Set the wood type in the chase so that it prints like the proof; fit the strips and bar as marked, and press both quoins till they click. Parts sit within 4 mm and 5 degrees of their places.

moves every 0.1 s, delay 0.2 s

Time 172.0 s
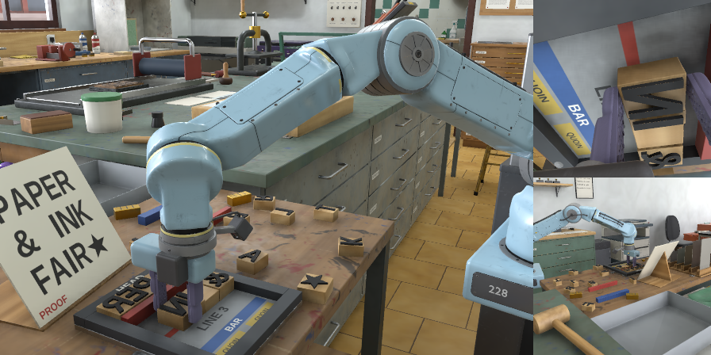C517 R476590395499600501412499547045e543513432

R516481517500525499500
R524491525500537499500
R531497532500546500500
R534498535501550500500
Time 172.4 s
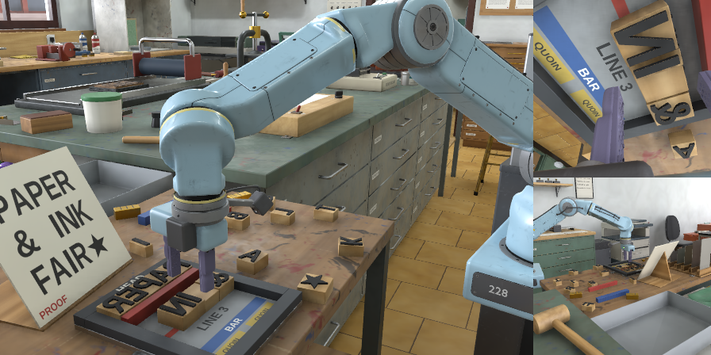C517 R481582400500600501428499569053e548504434

R534499535501551500500
R534500536501553500500e526471509
R535500536500552500500e525475508
R534500536500552499500
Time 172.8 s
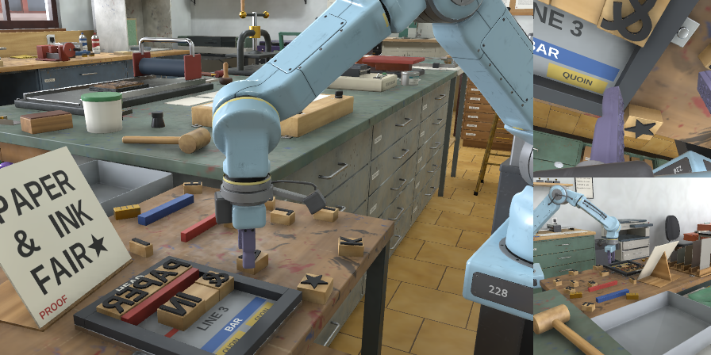C517 R496581415500600501495499600053e559489438

R535499535500553499500
R534499536501552500500
R534500536501551500500
R534500535501551500500
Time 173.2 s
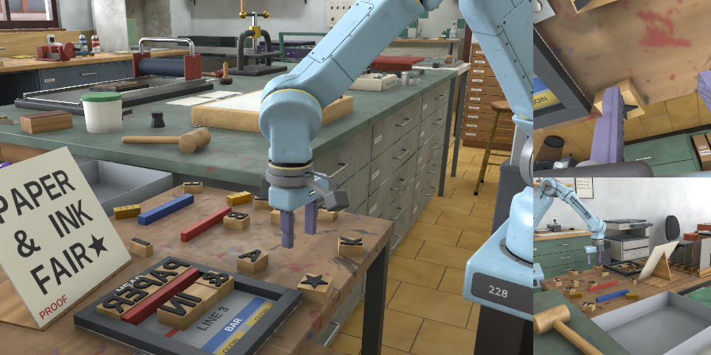C517 R511581431500600500567500574053e570479441

R531500532501548499500
R526500527500540499500
R518503520500528500500
R512504512501517500500
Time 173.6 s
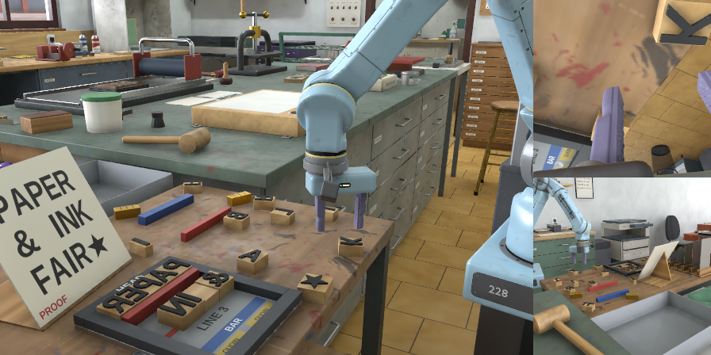C517 R526581447500600500600500504053e581471442

R505504505501508500500
hold
hold
R500500500500500500500
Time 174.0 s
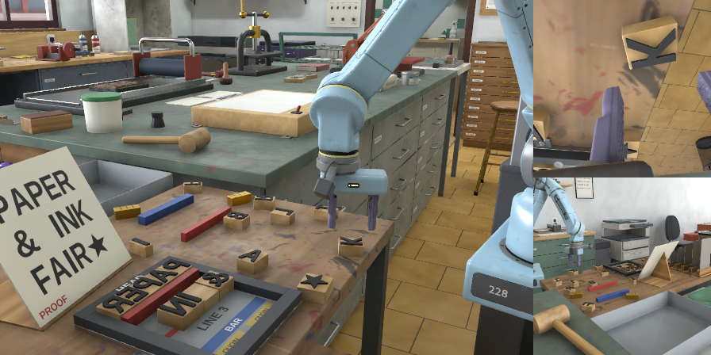C517 R529583450500600500599500488053e582471442

R500500500500500500497
R501503503
R503507505500499500500
R503515507
R503521507500499500500
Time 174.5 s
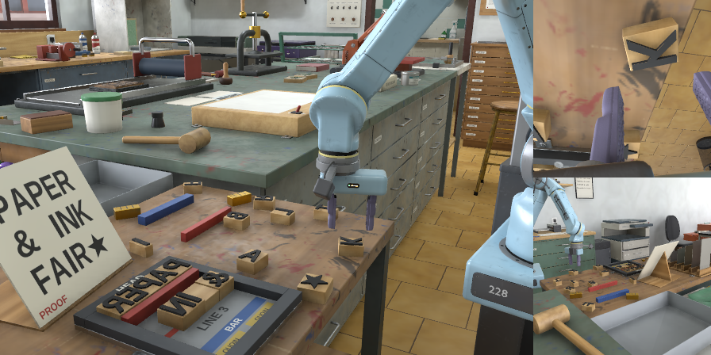C517 R529583451500600500599500488050e582471442

R502522505
R502518502
R502511500
R502506499500500500486
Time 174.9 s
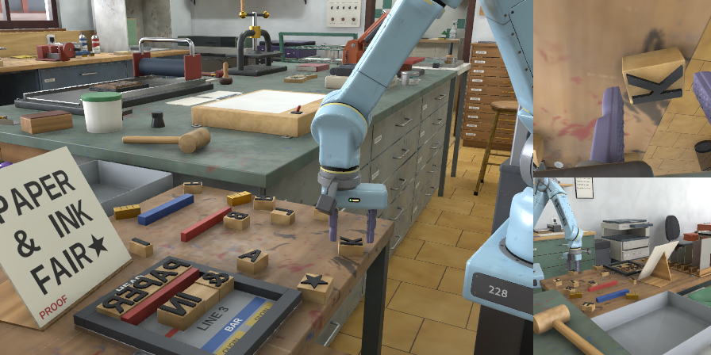C517 R530591454500600500599500489050e576474443

hold
hold
R500500500
hold
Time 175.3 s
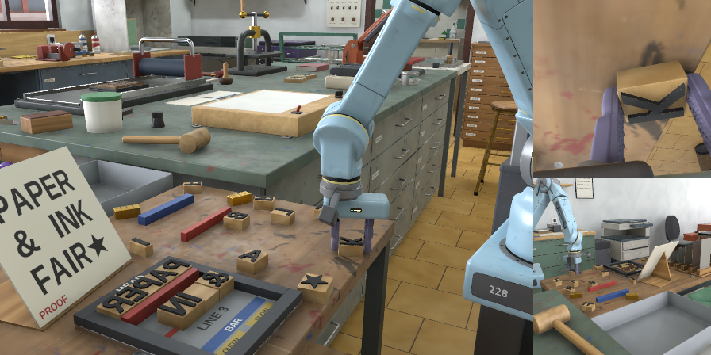C517 R531594453500600500599500489042e574475443

R500500500500500500493
R500499500500500500504
R500493500
R499486499500499500500
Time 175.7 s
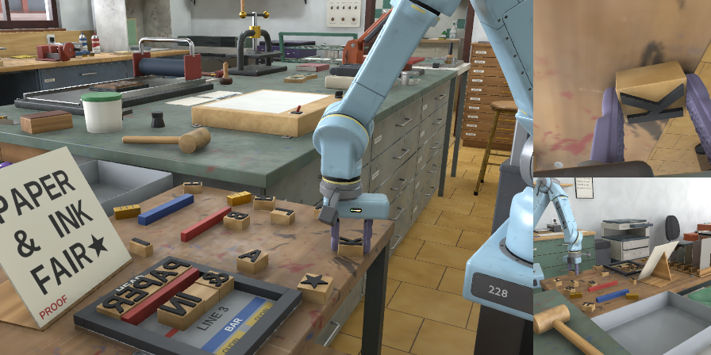C517 R531594453500600500599500489041e574475443

R496477496500494500500
R490473489500487500500
R480479478500474499500
R470489467499461499500
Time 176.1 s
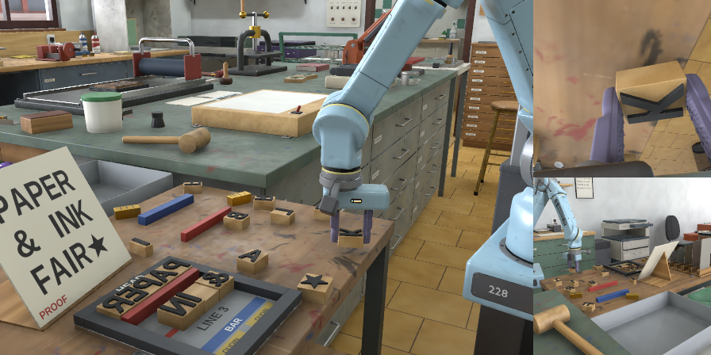C517 R530588453500600500600500493041e578473443

R464497461499453499500
R463500459499451500500e477515497
R461501457499449501500e474518497
R461501457499448500500e473521496
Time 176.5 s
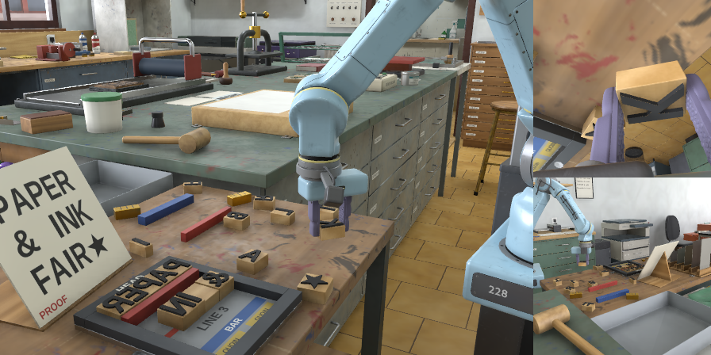C517 R519582440501600500590499544041e576474442

R462500457499449500500
R462500457499449501500
R462501457499448501500
R462501457500449500500
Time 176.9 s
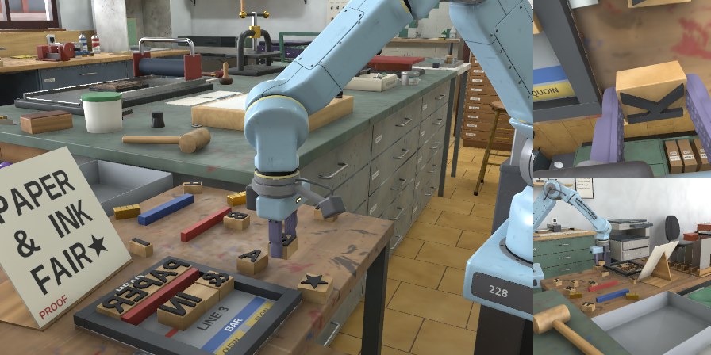C517 R502582421501600500534499594041e564484440

R462501459500451500500
R464501460499453501500
R468501464499457501500
R472502468499462500500
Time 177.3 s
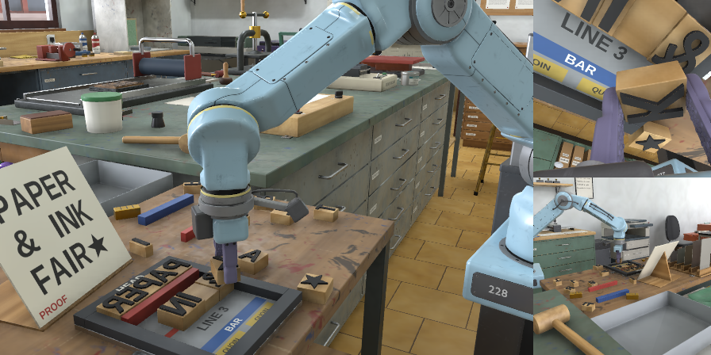C517 R486582403501600502460499592041e552498435

R478504475500470500500
R485507484500480500500
R492506491499489501500
R497504496499495500500
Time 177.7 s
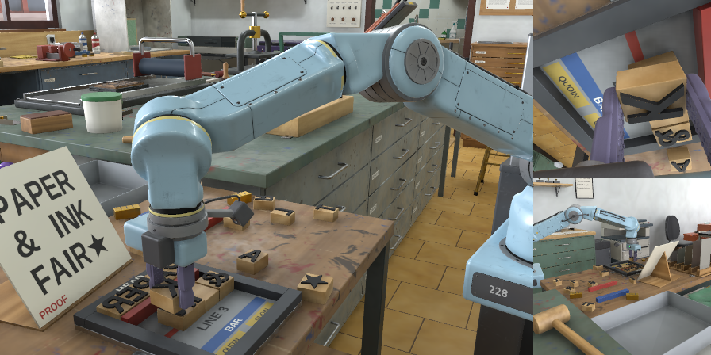C517 R474583389500600501417499556041e543517428

R499501499500499500500
R500500500
hold
R500502501
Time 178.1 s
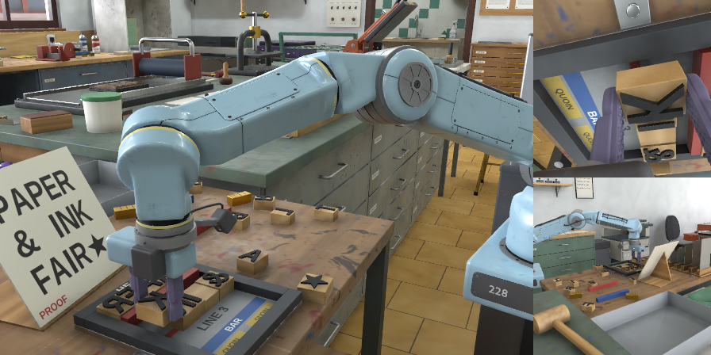C517 R472585387500600501412499547041e542522426

R500506500
R501508500
R502507501
R502505503
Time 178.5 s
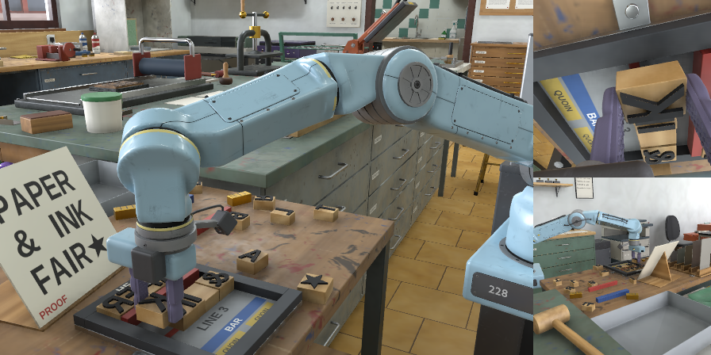C517 R472586387500600501412499547041e542522426

R501502503
R501502502
R501504501
R500506500
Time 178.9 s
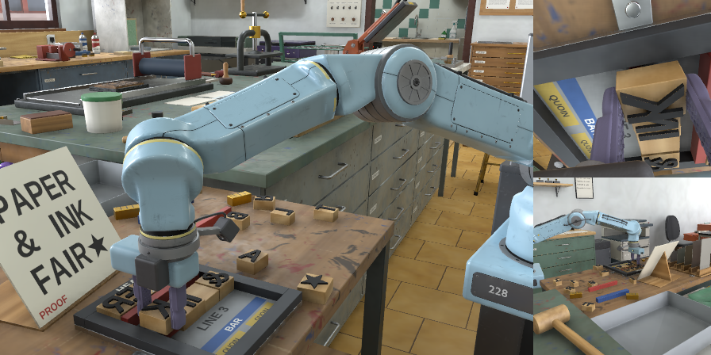C517 R472588388500600501412499547041e542521427

R500508500
R500508500500500500510
R500505500
R500502500
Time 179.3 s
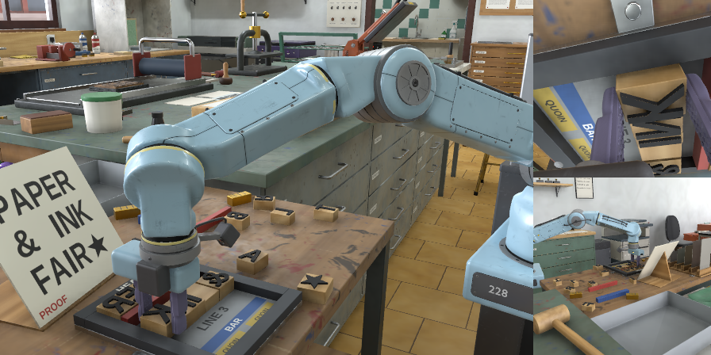C517 R472590388500600501412499547041e541522427

R500501500
hold
hold
hold
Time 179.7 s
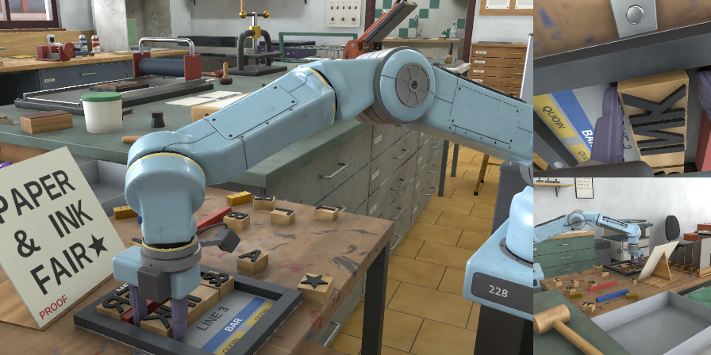C517 R473592388500600501412499547051e541522427

R500500500500500500494
hold
hold
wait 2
R500497500
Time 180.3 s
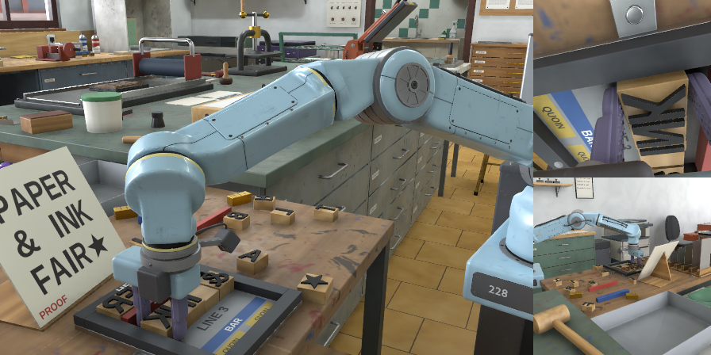C517 R473592388500600501412499547045e541522427

R500490500
R500482502
R500475505
R500477517500500500489
R500486533
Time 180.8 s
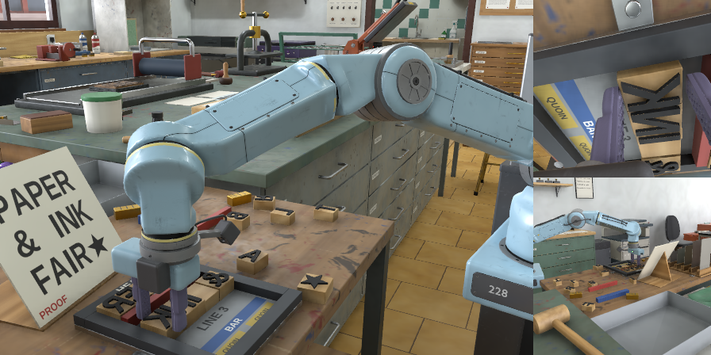C517 R473588388500600501412499547045e542520427

R499494548
R498498556
R499499561
R499500562
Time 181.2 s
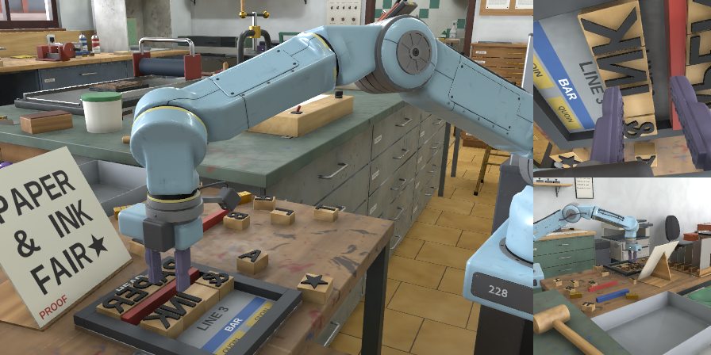C517 R472581401500600501412499547034e543511436

R499500562
R499500562499501500500
R498499562
R498500563e502495538
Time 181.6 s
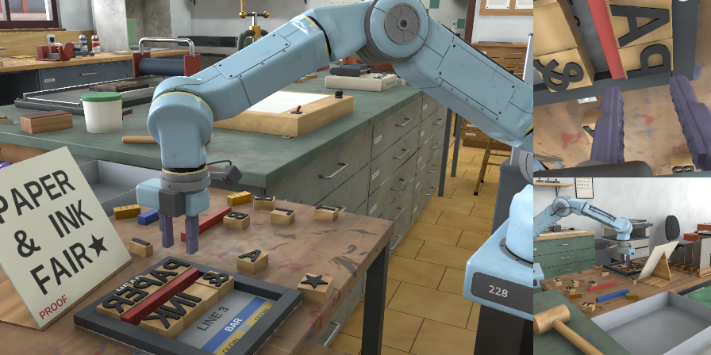C517 R471581428500600501412499547034e544503452

R499500557
R499499552
R499501540
R499504526
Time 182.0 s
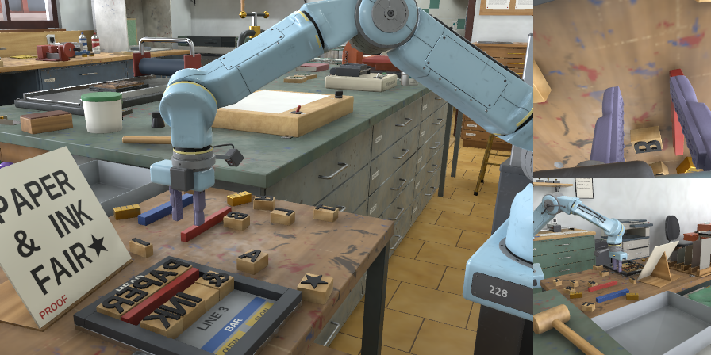C517 R470581454500600500412500548034e545500467

R500504513
R500502505
hold
hold
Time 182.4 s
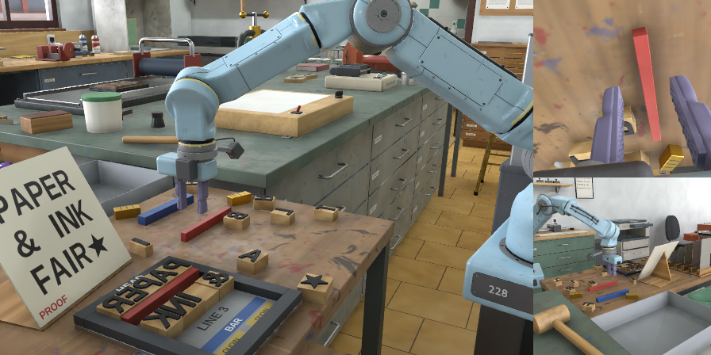C517 R470582467500600500412500548034e545501474

R500500499
hold
R500500499500500500486
R497503498
R493507497
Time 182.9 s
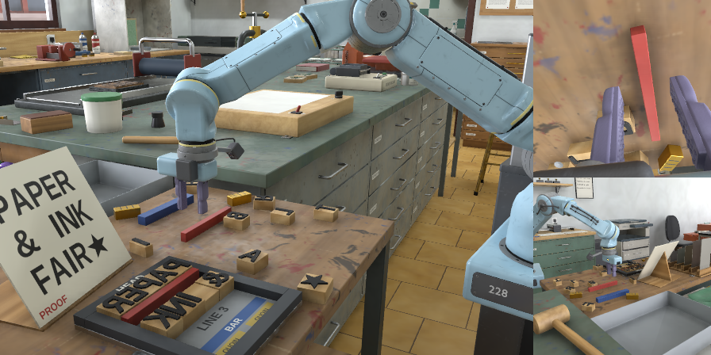C517 R470582467500600500412500548034e545501474

R491514496500499499500
R490520496
R493522497
R498519499
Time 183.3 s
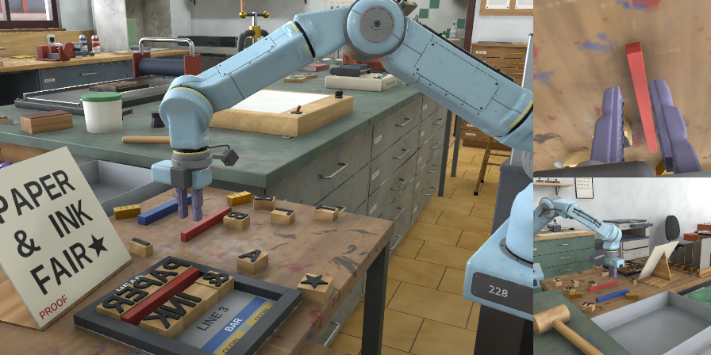C517 R467588465501600500412500547020e541507473

R499512500
R498506501500500501488
R498502501
hold
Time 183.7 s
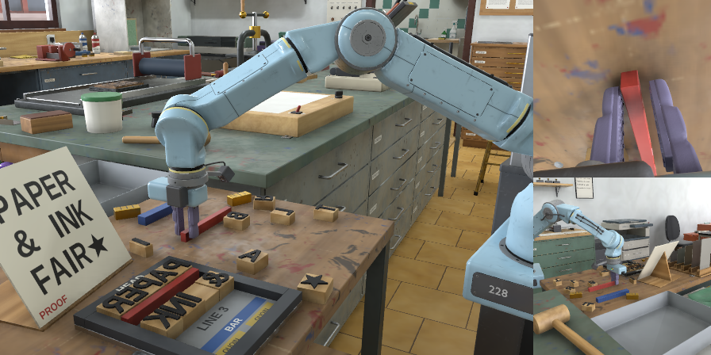C517 R466593465501600500412500547020e539510473

hold
hold
R500500500500500500496
R500499500500500500504
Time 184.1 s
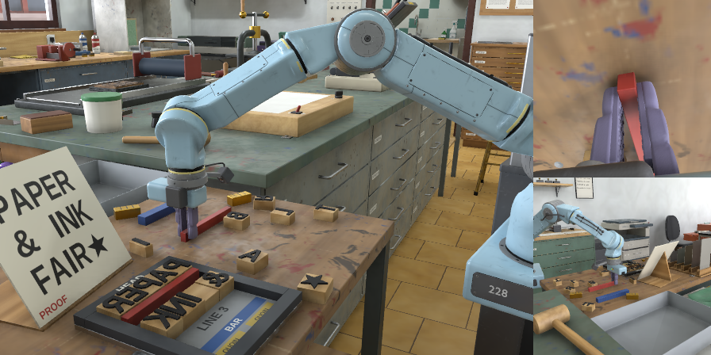C517 R465594465500600500412500547011e539510473

R500494500
R501487499500501500500
R502478495500508500500
R504473490500517499500
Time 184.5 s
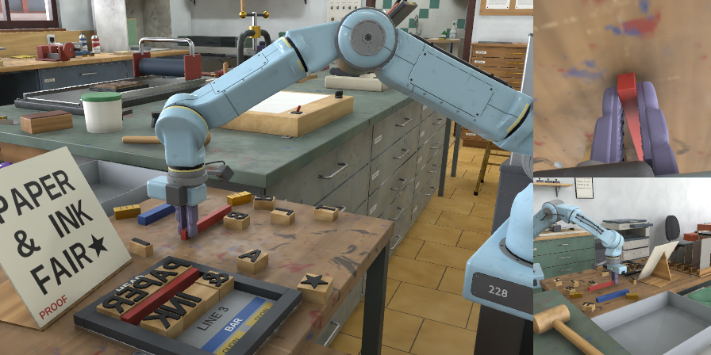C517 R465592465500600500412500547011e540510473

R508479482501530499500
R511488476501541499500
R513496472501546498500
R512499472501547498500
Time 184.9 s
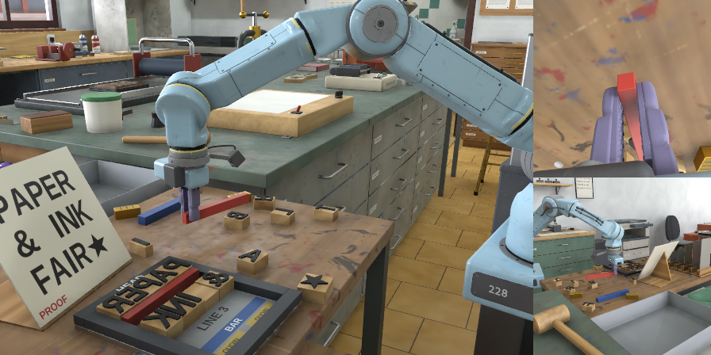C517 R468583460500600500433500574011e543504468

R512500471501549498500
R513500470501550498500
R514500470500550498500
R514500470500550499500e509492476
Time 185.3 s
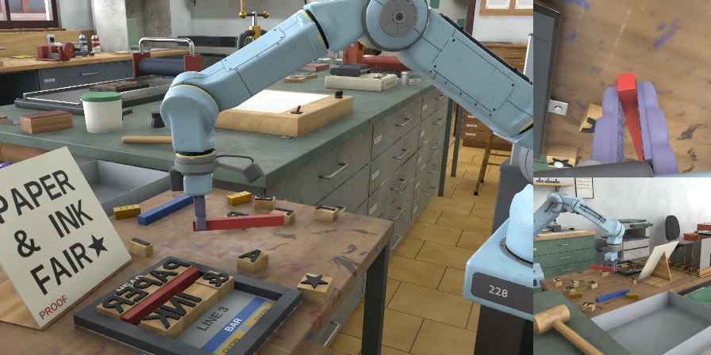C517 R474582447503600500498500600011e546499456

R513500471500550499500
R513500471500551499500
R513500470499551499500
R513499470499551499500
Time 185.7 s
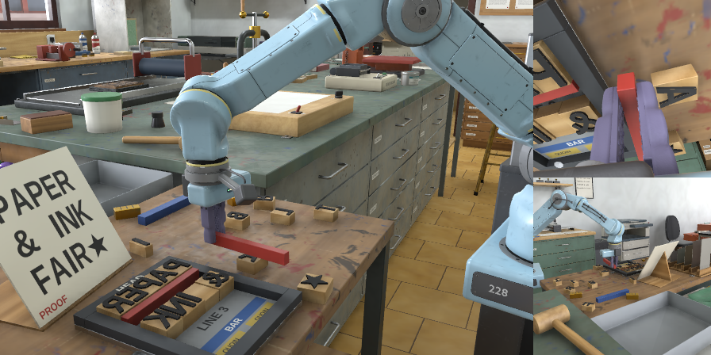C517 R480582434503600497567500574011e550496445

R513500471499550499500
R513501471499549500500
R512501473500546500500
R510502477500540500500
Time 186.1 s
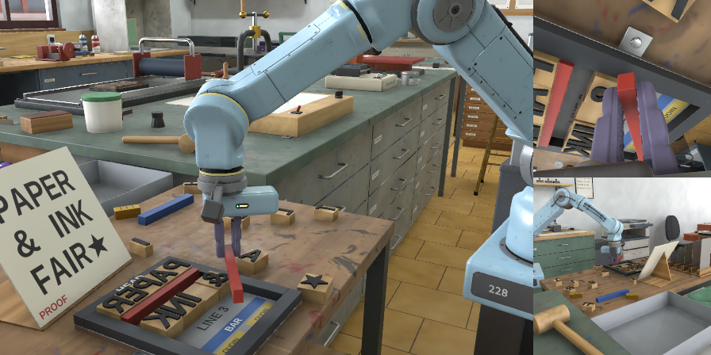C517 R485582421500600494600500508011e556494432

R508505483499528500500
R505505490499517501500
R502504496500509501500
hold
